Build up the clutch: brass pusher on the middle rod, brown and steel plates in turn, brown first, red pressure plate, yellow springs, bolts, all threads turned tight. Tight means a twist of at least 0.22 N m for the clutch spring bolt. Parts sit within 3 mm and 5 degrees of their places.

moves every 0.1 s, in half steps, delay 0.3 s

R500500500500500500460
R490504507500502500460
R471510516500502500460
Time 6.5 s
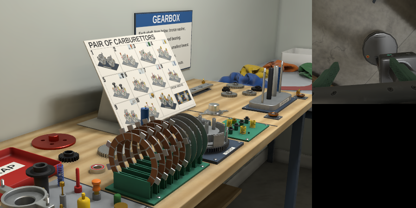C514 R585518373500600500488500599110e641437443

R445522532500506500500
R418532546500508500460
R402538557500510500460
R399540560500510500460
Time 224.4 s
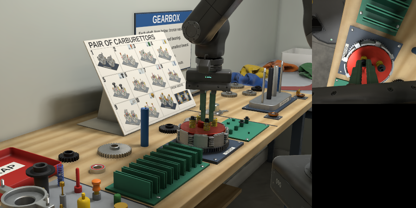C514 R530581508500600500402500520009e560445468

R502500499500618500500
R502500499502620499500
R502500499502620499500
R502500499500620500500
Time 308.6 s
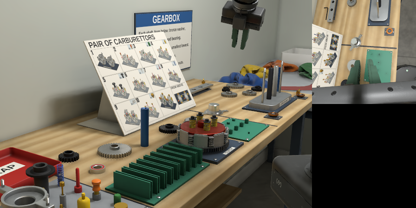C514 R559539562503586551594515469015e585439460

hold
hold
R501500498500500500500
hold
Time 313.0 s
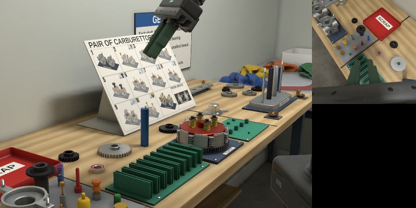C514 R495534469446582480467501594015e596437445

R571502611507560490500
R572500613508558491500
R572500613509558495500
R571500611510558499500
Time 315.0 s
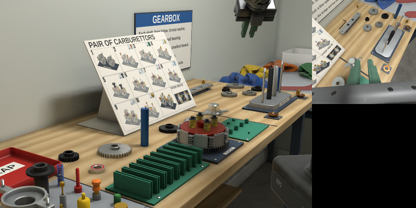C514 R569533580499573568600499503015e586439465

R499500498
hold
hold
hold
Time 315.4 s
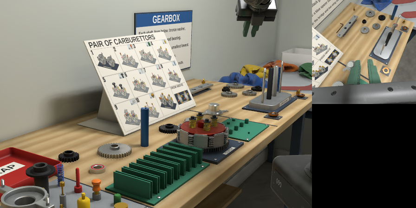C514 R570533582500573569600500500015e586440468

hold
hold
R499498496
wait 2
R499498498
hold
B499498499
B495492495
B490482489
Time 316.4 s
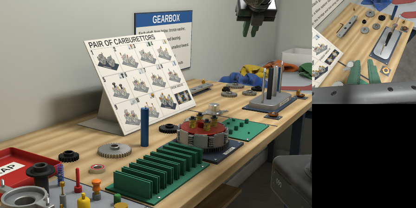C514 R570533582500573569600500500015e586440468

B485473483
B480465477
B476458473
B473452469
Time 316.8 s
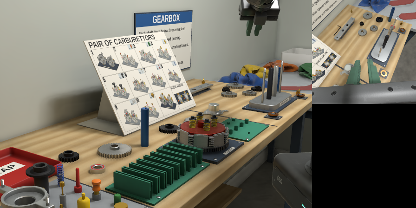C514 R575533588502572569600500498015e587440472

B470447466
B467444464
B466442463
B466442462
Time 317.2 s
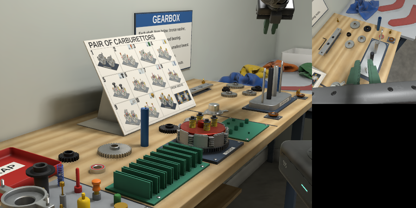C514 R596533611508573568599500489015e598440492

B467444463
B468446465
B471450468
B474455471
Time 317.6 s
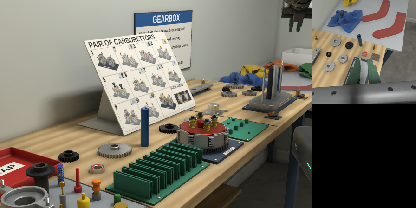C514 R623533635514573567598500479015e615440519

B478462475
B483470480
B488478486
B493487492
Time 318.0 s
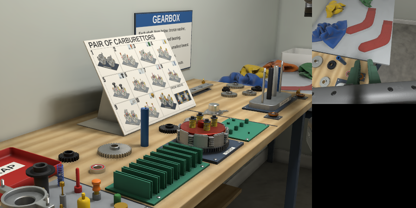C514 R655533657521573565595500469015e633440541

hold
hold
R475508499496492493500 B500500500
R451520504490480486500
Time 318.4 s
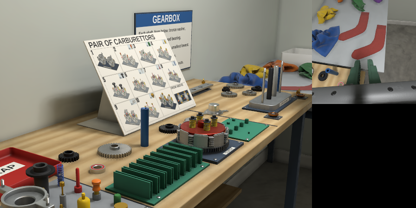C514 R667533664524573564594500465015e641440551

R419534507483468478500
R391542506477458471500
R376546504474452468500
R374546505474448468500
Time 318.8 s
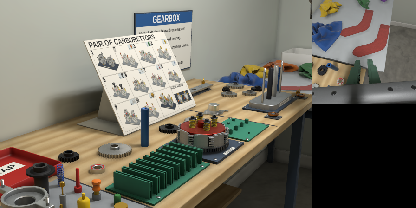C514 R660536665523574563596492475015e640440552

R374548505474446468500
R374548505475446470500
R376548504473444472500
R376548504472440475500
